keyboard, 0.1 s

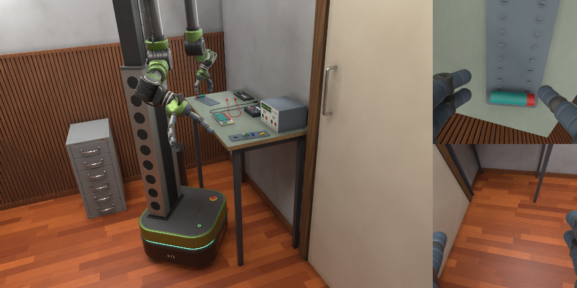R -112 430 973, 41 65 -64, -84 0 -54, 126, tips 0 -75 146, 12 74 147, -12 74 147. L -123 593 2077, 2 100 3, -85 3 -52, 73, tips 0 46 146, 12 -44 146, -12 -45 147. Base. Camera 648, -3 43 90, 100 6 0

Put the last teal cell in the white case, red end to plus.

L> a2 w1
